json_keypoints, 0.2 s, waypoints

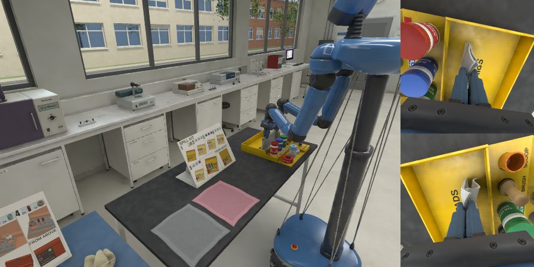R 458 -196 136, 9 0 -100, -100 0 -9, 7. L 457 -18 136, 9 0 -100, 100 0 9, 8. Base. Camera -240 1440 832, 63 -67 -39, -74 -68 -3
{"right": {"points": [447.7, -196.5, 256.0, 471.7, -196.4, 137.7, 445.0, -196.5, 135.3]}, "left": {"points": [446.2, -17.8, 255.4, 470.5, -17.5, 137.1, 443.1, -17.6, 134.7]}, "base": [0.0, 0.0, 0.000]}

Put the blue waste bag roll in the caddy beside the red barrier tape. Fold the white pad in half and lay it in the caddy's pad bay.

{"right": {"points": [465.5, -197.0, 244.5, 485.2, -196.8, 125.5, 460.3, -196.9, 124.0]}, "left": {"points": [464.2, -16.3, 244.5, 484.0, -16.6, 125.4, 458.6, -16.7, 123.9]}, "base": [0.0, -0.1, 0.000]}
